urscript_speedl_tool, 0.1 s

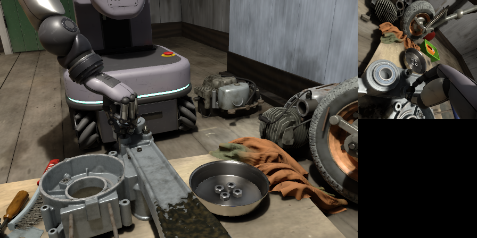R -116 251 554, 0 100 0, 96 0 -29, 8, tips 13 25 104, 13 53 105, 5 37 55, -8 35 48. Camera 465, -1 39 92, 100 4 0

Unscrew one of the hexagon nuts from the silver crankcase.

speedl(in_tool([0.004, -0.003, 0.003, -0.01, 0.02, 2.07]), a=5)
rq_move(228)
set_thumb([0.000, 0.000, 0.000])
set_index([0.003, 0.012, 0.002])
set_middle([0.000, 0.000, 0.000])
set_ring([0.000, 0.000, 0.000])
